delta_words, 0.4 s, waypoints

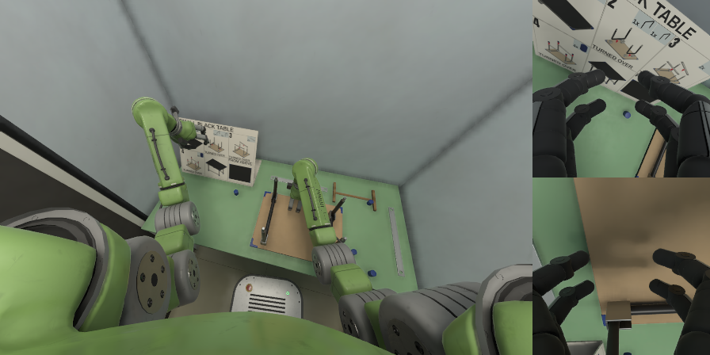R 140 769 383, 0 100 0, -27 0 -96, 63, tips 18 -40 141, 18 40 141, -18 39 140, -18 -39 141. L -281 525 538, 15 87 48, 95 -26 17, 33, tips 19 25 146, 18 -25 147, -18 -25 146, -18 25 146. Base. Camera 831, 0 83 56, 100 0 0

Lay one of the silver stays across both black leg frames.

R right 0 tipaway 0 open 1t500500500i500500500m500500500r500500500 L right 0 open 1t500500500i500500500m500500500r500499500 B568477500
